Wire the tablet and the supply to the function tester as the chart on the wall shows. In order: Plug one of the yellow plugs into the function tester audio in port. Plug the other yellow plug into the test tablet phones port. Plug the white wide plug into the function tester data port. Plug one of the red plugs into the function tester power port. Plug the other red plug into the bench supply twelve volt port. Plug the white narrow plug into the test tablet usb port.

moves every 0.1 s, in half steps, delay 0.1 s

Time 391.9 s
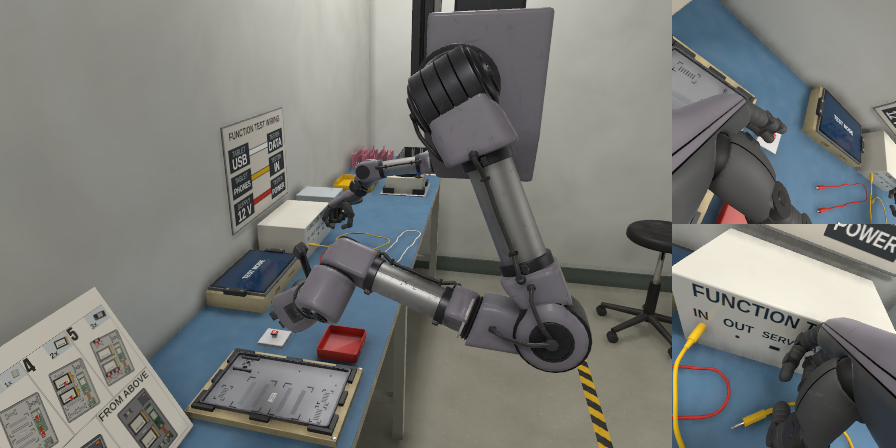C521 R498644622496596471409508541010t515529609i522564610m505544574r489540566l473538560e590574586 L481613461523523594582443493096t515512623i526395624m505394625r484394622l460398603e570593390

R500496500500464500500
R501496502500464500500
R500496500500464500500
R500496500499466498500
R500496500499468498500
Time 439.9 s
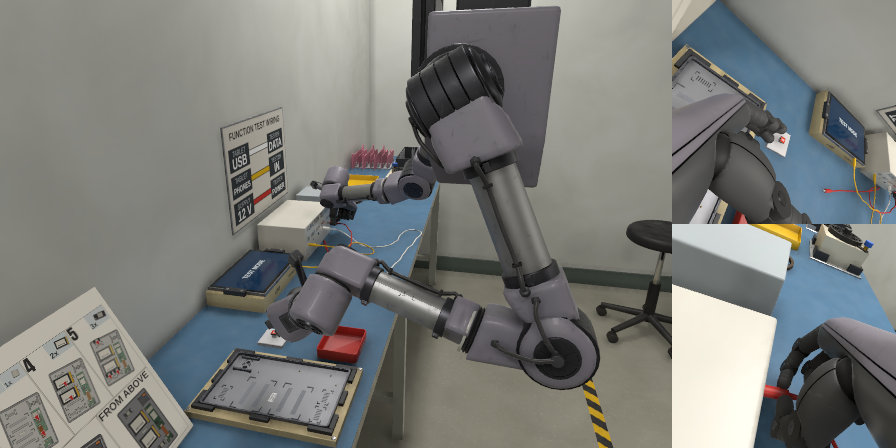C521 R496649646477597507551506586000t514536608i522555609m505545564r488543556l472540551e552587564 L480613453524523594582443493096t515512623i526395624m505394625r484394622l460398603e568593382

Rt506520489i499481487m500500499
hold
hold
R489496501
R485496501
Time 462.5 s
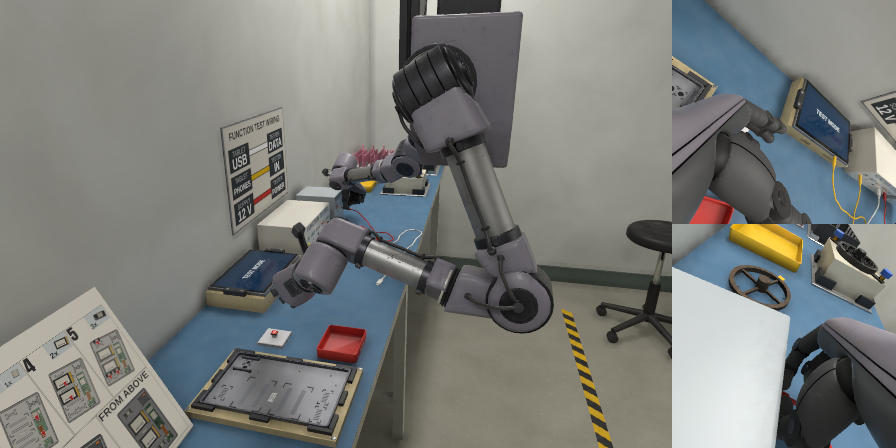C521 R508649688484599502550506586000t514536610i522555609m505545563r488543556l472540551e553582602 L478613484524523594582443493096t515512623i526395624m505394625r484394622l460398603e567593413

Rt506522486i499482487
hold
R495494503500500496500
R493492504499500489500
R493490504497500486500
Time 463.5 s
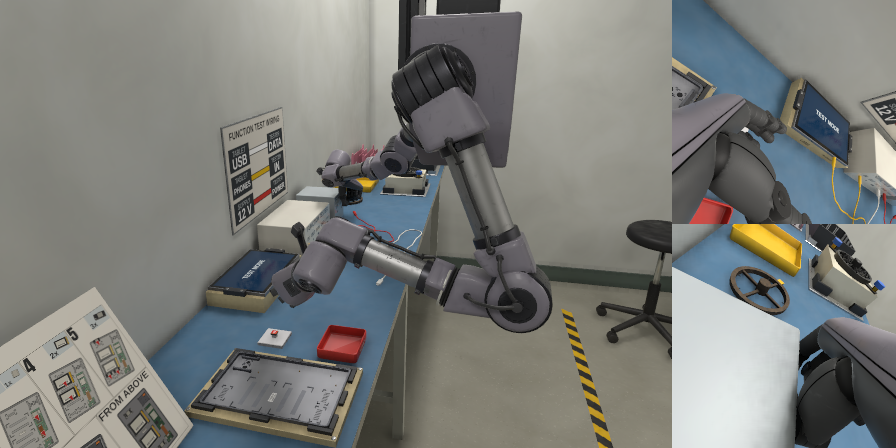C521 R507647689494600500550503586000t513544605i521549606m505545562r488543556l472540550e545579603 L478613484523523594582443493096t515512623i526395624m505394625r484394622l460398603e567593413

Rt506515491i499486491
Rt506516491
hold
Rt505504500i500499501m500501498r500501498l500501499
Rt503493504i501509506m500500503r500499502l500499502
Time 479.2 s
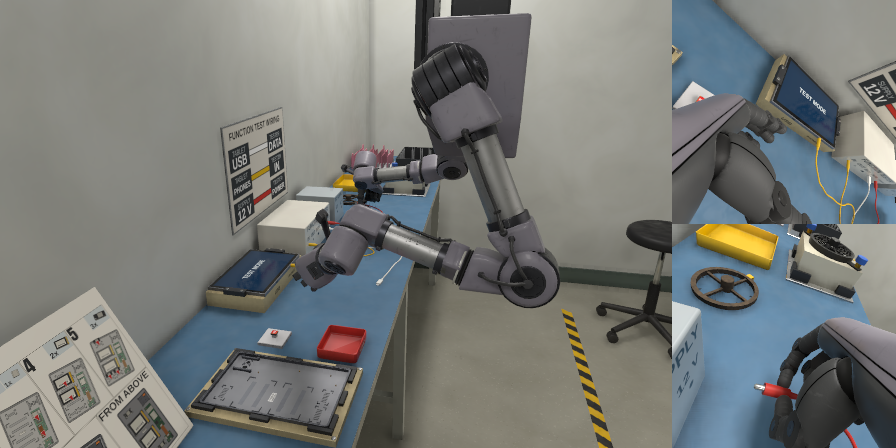C521 R520647686478597506553507585000t515535608i522555609m505545565r488542558l472540552e588588613 L488613501524523594582443493096t515512623i526395624m505394625r484394622l460398603e578593431

R458516511500500491500t501505498i500495497m500500499r500500499l500500499
R476506506t501506497
R490500503t501505498r500501498
Rt501503499i500498499r500501499
Rr500500501
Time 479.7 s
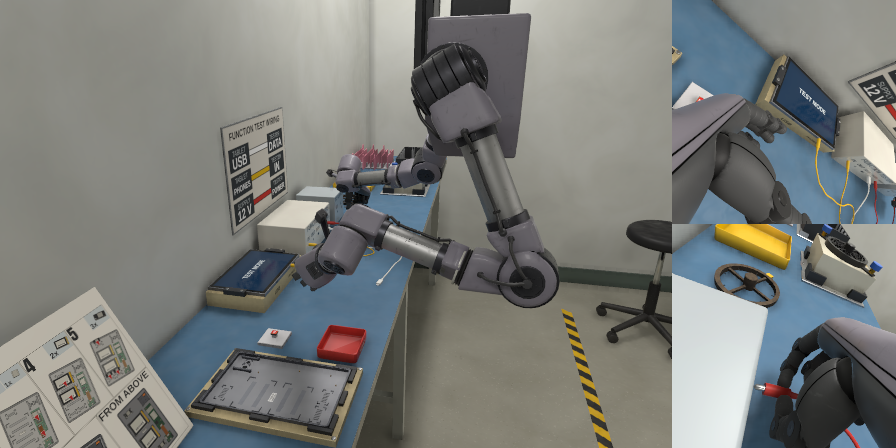C521 R512650688483598506553504585000t515535608i522555609m505545564r488543556l472540551e569590610 L488613501524523594582443493096t515512623i526395624m505394625r484394622l460398603e577593431

Rm500500501l500500501
hold
R498500501
R492502502
R488502504
R488500504
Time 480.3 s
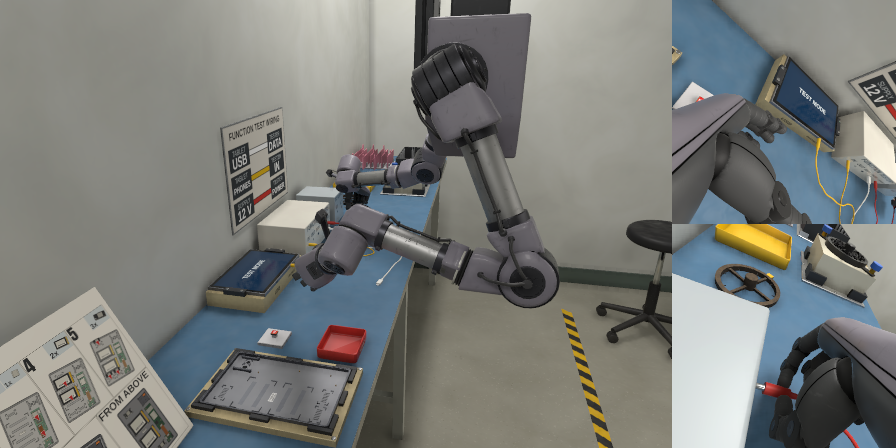C521 R511650688483598506553504584000t515535608i522556609m505545565r488543557l472540552e568589610 L488613501524523594582443493096t515512623i526395624m505394625r484394622l460398603e577593431

R490500503
R492500502
R494500501
R495498503
R493496504
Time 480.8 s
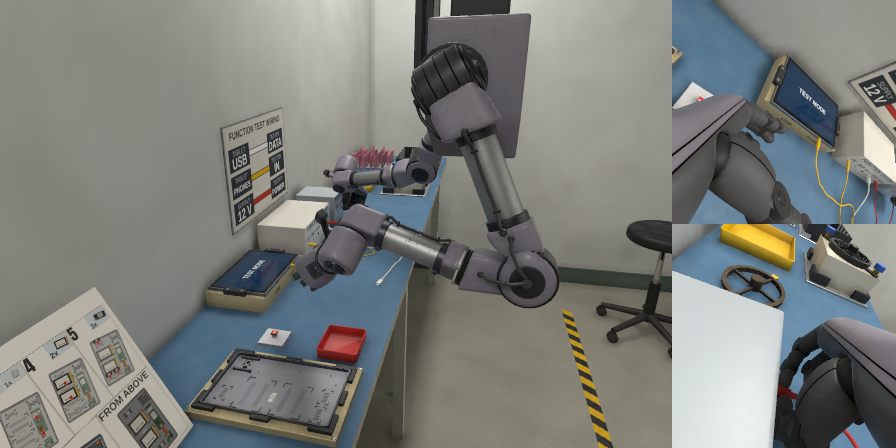C521 R509650688483598506553504584000t515535608i522556609m505545565r488543557l472540552e565589610 L488613501524523594582443493096t515512623i526395624m505394625r484394622l460398603e577593431

Ri500496499
R496498500t501504498i499496498
Rt501503499i500497499m500500499r500500499
hold
R496498502500502500500t501504498i499496497m500500501r500500501
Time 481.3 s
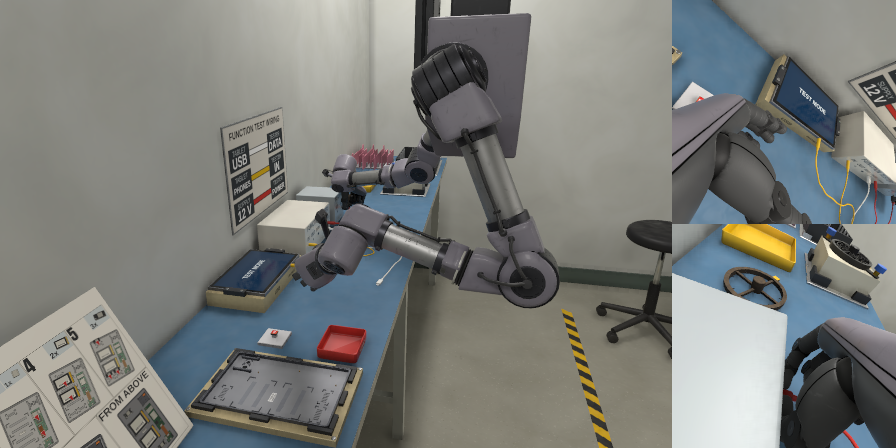C521 R508650689483598506553504584000t515535608i522555609m505545564r488543557l472540552e564589610 L488613501524523594582443493096t515512623i526395624m505394625r484394622l460398603e577593431

R490496503500508500500t502507497i500493496m500500501r500500501
R486494503500512500500t502510496i499491494m500500499l500500499
Rt503512495i499489493r500500499
Rt504514493i499487491
Rt505515492i499485490
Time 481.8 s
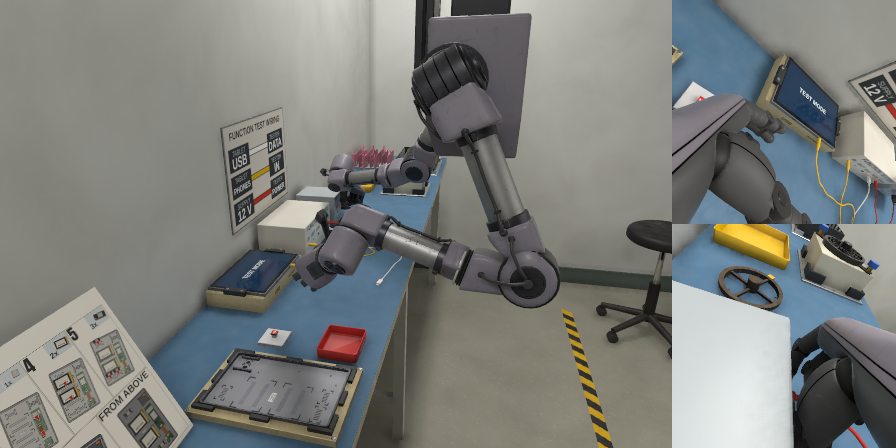C521 R507650689483598507558504581000t513536608i522555609m505545563r488543557l472540551e560588610 L488613501524523594582443493096t515512623i526395624m505394625r484394622l460398603e577593431

Rt506517490i499484488r500500499
R493496504t506518490i499482487
R487496505
R481494508
hold
hold
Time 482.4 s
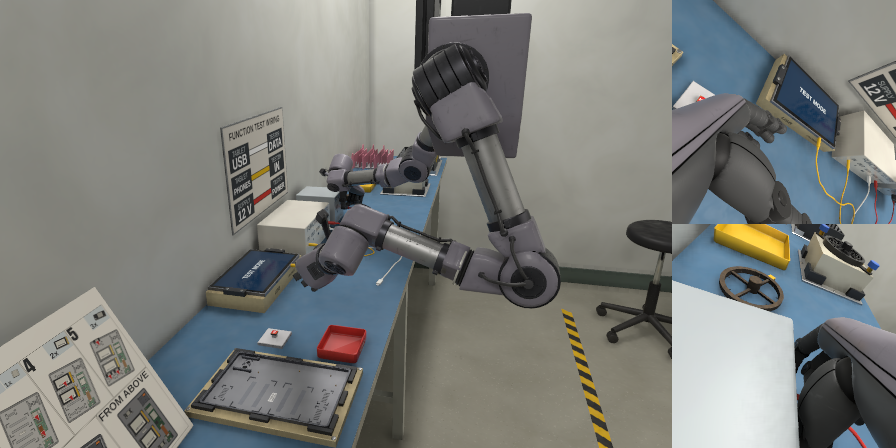C521 R506650689484598506558504581000t512537607i522555610m505545563r488542556l472540551e559588610 L489613501524523594582443493096t515512623i526395624m505394625r484394622l460398603e577593431

hold
R483494502
R480494504
hold
R481494503t510516490i499482486
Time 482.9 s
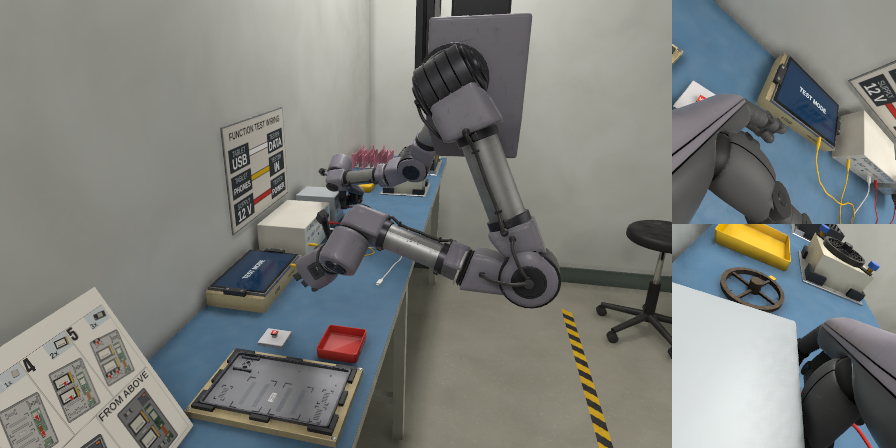C521 R506649689484599506559504581000t511538607i522555610m505545563r488542556l472540551e558587610 L489613501524523594582443493096t515512623i526395624m505394625r484394622l460398603e577593431

hold
hold
R479494502
R476494501
R476492501
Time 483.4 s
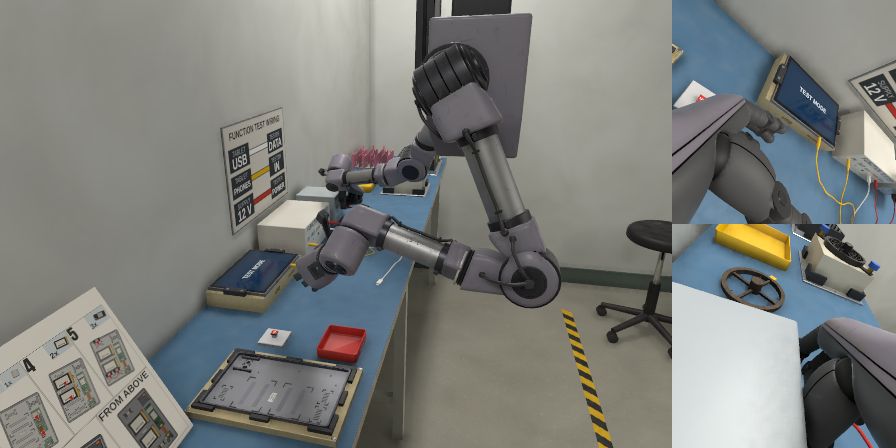C521 R506650689484599506559504581000t511539607i522555609m505545563r488542556l472540551e557587610 L489613501524523594582443493096t515512623i526395624m505394625r484394622l460398603e577593431

Rt507516490i499483487
hold
hold
R491496500
R500498500t505512493i499486491
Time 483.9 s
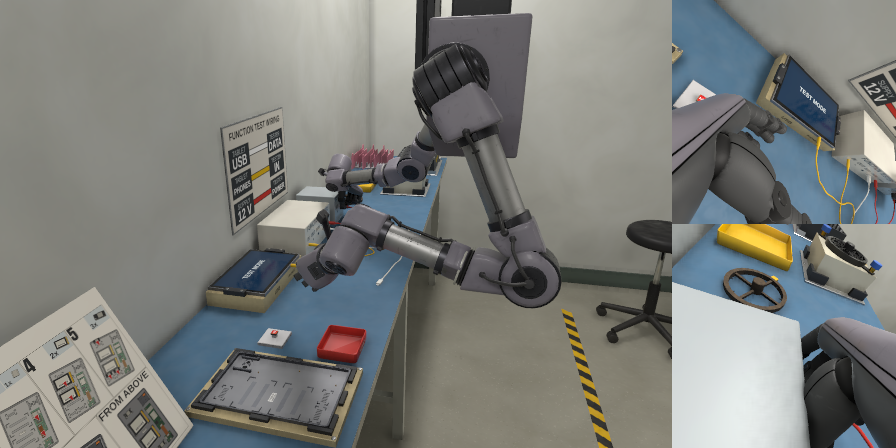C521 R505650689483598507558505581000t511539607i522555609m505545563r488542556l472540551e557587610 L489613501524523594582443493096t515512623i526395624m505394625r484394622l460398603e577593431

R502500499499500498500t502504498i500495497
Rt500499500i500501500
hold
Rt500499500i500501500
Ri500501500
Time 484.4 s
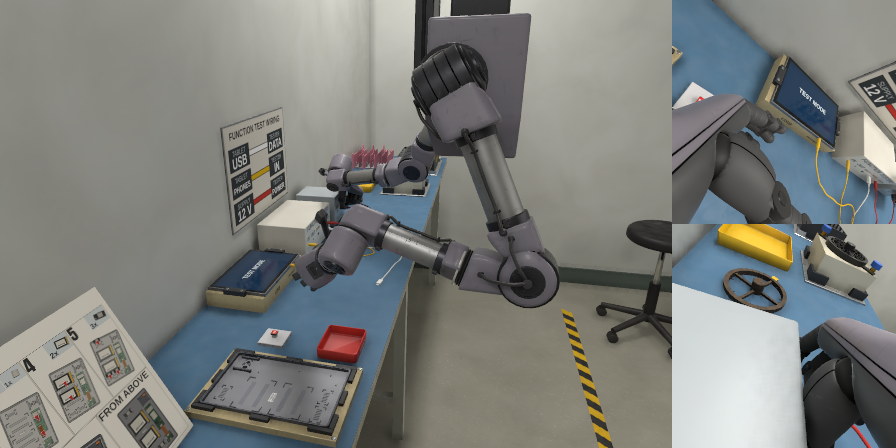C521 R505649689483598506558505581000t511537607i522557610m505545563r488542556l472540551e559588610 L488613501524523594582443493096t515512623i526395624m505394625r484394622l460398603e577593431

Rt500497500i500503500
Rt502493500i501507499m500499503r500499503l500499502
Rt504492502i501506500m500500506r500499505l500499504
Rt505493501i500503500m500500506r500499505l500499505
R500496500t504495501m500500506r500499506l500499505
R504482498t503497500m500499505r500499505l500499504
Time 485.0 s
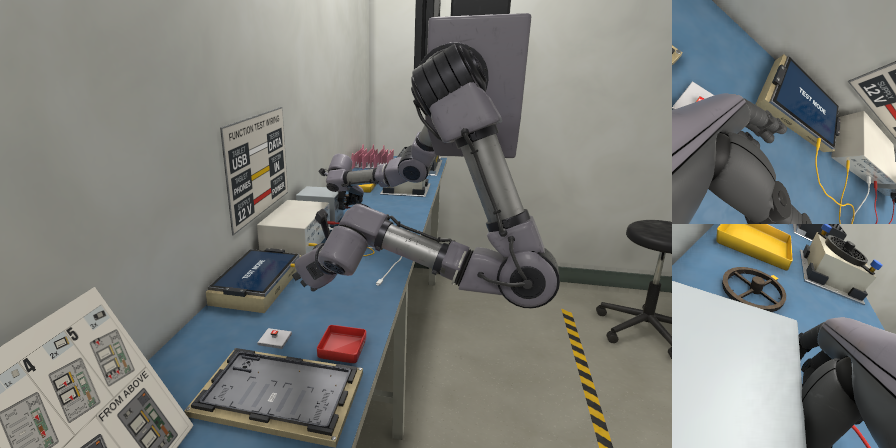C521 R506650689483598506558505581010t514529608i522563609m505544569r488541561l473539555e559588610 L488613501524523594582443493096t515512623i526395624m505394625r484394622l460398603e577593431

R512468498500500500500t502496500i500502500
R537464489502498504500t501493500i500506500m500500502
R563468478502496508500t500493500i501509500r500500501
R575474471503494510500t498493500i501510500
R572478473503492510500t499494501i501509501
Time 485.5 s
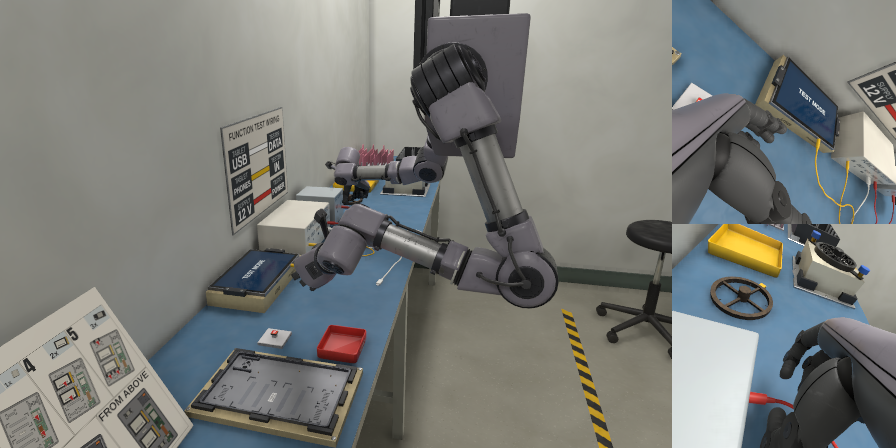C521 R513642687480598508557505582020t517521608i523569609m505543574r489540566l473538559e575589612 L488613501524523594582443493096t515512623i526395624m505394625r484394622l460398603e577593430

R560482477502494508500t499496501
R547488482499496507500
R531492486498496505500
R519494492499498503500
R507498496
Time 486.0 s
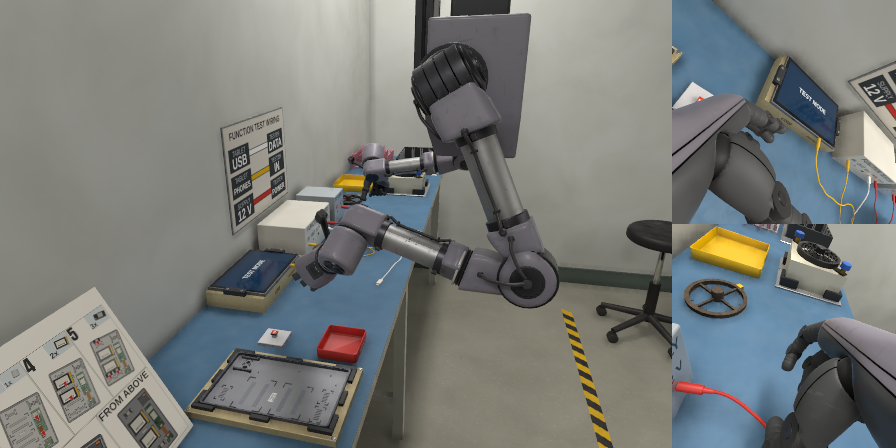C521 R528638681473596508552507585031t516515609i524578610m505544574r489540566l473538559e601581618 L488613501524523594582443493096t515512623i526395624m505394625r484394622l460398603e577593430

R502500499
hold
hold
R481506510500502500500t500503499i500497499
R460512519500506500500t500507499i500493499
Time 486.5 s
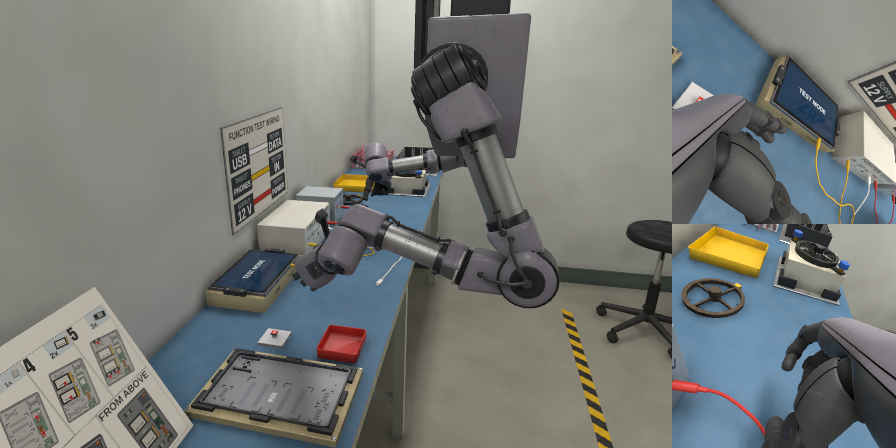C521 R528638681472596508552508585031t516515609i524578610m505544574r489540566l473538559e603580618 L488613501524523594582443493096t515512623i526395624m505394625r484394622l460398603e577593431

R449516520500508500500t500510499i499490499
R450516522500508500500t500511500i499490500
R453516523503506501500t500503500i500499500
R452514521503506501500t500504499i500496498m500500498r500500498l500500499
R460518514500506500500t500496500i500497500m500500501r500499500l500500501
